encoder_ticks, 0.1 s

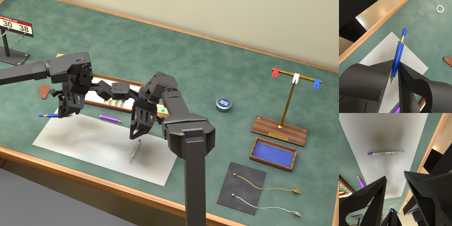R joints 33 30 81 25 72 -87, 414 -137 93, -24 33 -91, -92 -39 10, 34. L joints 50 59 28 -1 115 -5, 390 81 86, -23 30 -92, 82 58 -2, 9. Camera -502 -581 1220, 66 24 -72, 40 -91 6
2429,2390,2968,2336,2865,1058,34,2617,2722,2366,2038,3360,1988,9

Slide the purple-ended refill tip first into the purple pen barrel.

2437,2449,2869,2285,2945,888,34,2618,2735,2343,1970,3360,1816,5
